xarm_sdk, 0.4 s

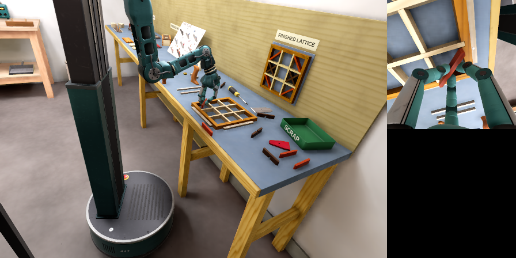R 388 121 905, -13 5 -99, -92 36 14, 14, tips 0 -12 153, 15 8 155, -15 8 155. Base. Camera 217 -885 1393, 11 83 -55, 99 -7 10
arm.set_servo_cartesian([388.4, 120.7, 905.4, 172.1, -0.1, -111.1])
arm.set_gripper_position(79)
arm.move_thumb(0.0, -11.6, 153.5)
arm.move_index(14.6, 8.4, 155.0)
arm.move_middle(-14.7, 8.5, 155.0)
base.move(0.0, 0.0, 0.0)

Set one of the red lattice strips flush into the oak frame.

arm.set_servo_cartesian([387.6, 120.6, 896.9, 172.1, -0.1, -111.1])
arm.set_gripper_position(0)
arm.move_thumb(0.0, 4.1, 145.6)
arm.move_index(2.1, 1.7, 149.2)
arm.move_middle(-2.1, 1.7, 148.8)
